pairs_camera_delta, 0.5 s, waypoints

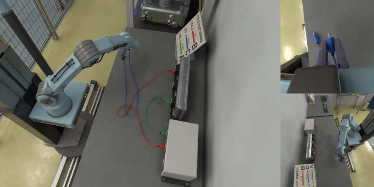R -84 -326 1305, 3 -6 100, 100 4 -2, 15. Base. Camera 1061, 0 -51 -86

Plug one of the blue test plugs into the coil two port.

position x=+60 y=+55 z=-64 rotation rx=+0.0 ry=+15.5 rz=+26.5 grip=-15 | base forward=+0 left=+0 turn_left=+0.0
